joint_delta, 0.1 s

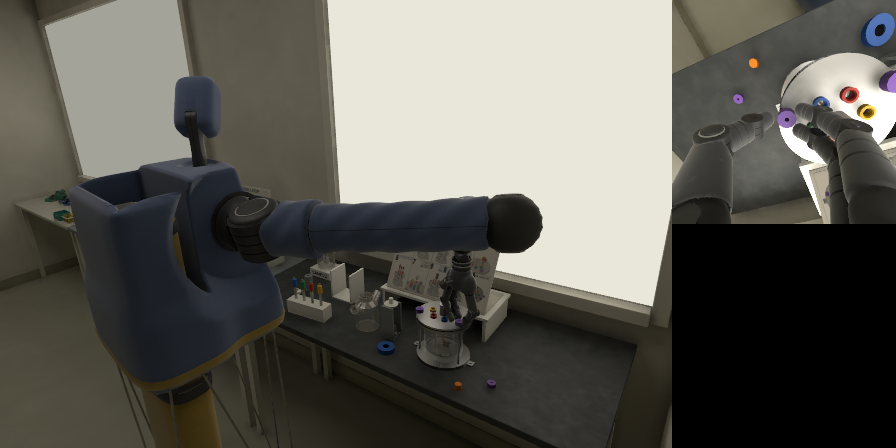R joints 105 65 -117 115 -75 -1 65, 634 -455 191, 0 0 -100, 29 96 0, 25, tips 0 -25 176, 15 23 178, -15 23 178. Torso joints 805. Base. Camera -448 -1109 954, 63 71 -33, 73 -68 -6

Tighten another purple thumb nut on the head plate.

R510497484499508503256499t500500500i500499500m500500500 B500500500
